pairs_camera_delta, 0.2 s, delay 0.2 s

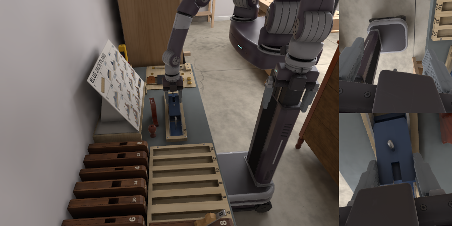R 21 -65 1093, 6 78 62, -100 7 0, 54. L 338 -24 642, 4 78 63, -97 -11 20, 94. Base. Camera 716, -5 -78 -62

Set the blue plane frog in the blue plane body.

R: position x=+1 y=+7 z=+5 rotation rx=+0.0 ry=+0.0 rz=+0.1 grip=-10 | L: position x=+0 y=+0 z=+0 | base forward=+0 left=+0 turn_left=+0.0
